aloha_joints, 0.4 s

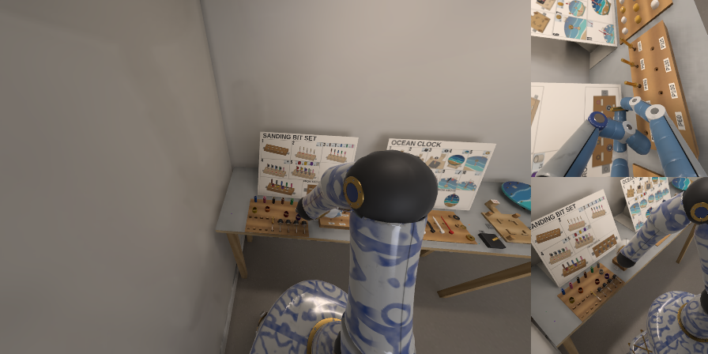R joints -32 24 -2 133 -98 47 -28, 518 51 939, 68 -45 -58, -47 33 -82, 16, tips 0 28 99, 9 5 148, -9 6 147. Torso joints 516. Base. Camera 15 180 1541, 64 25 -72, 36 -93 0
[-0.556, 0.423, -0.039, 2.318, -1.714, 0.816, -0.480, 0.12, 0.000, 0.028, 0.099, 0.009, 0.005, 0.148, -0.009, 0.006, 0.147, 0.516, 0.000, 0.000, 0.000]

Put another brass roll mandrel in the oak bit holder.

[-0.558, 0.435, -0.039, 2.319, -1.732, 0.824, -0.457, 0.01, 0.000, 0.027, 0.099, 0.001, 0.005, 0.144, 0.000, 0.005, 0.143, 0.516, 0.000, 0.000, 0.000]
